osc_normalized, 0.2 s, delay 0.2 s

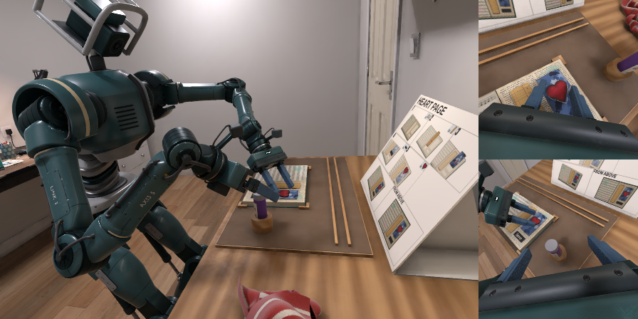R 502 -172 131, 47 59 -66, 78 -63 0, 110. L 538 17 48, 51 -47 -72, -68 -73 0, 46. Base. Camera 642 -740 399, -27 91 -32, 96 25 -11

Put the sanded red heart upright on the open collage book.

[0.000, 0.000, 0.000, 0.000, 0.000, 0.000, -1.00, 0.000, 0.000, 0.000, 0.000, 0.000, 0.000, 0.17, 0.000, 0.000, 0.000]
